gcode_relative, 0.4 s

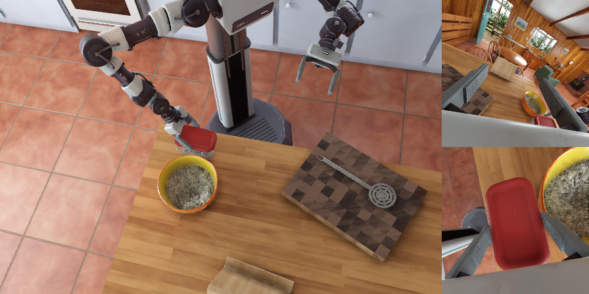R 275 -395 115, 40 29 -87, 70 -71 8, 97. L 502 4 429, 63 -78 -7, -74 -62 25, 104. Camera 1129 -603 1679, -43 16 -89, 51 85 -9

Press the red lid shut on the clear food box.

T1 G91 G1 X-0.8 Y1.2 Z-4.1 A-1.2 B0.1 C0.6 S85.0
T2 G91 G1 X-0.2 Y-0.2 Z0.1
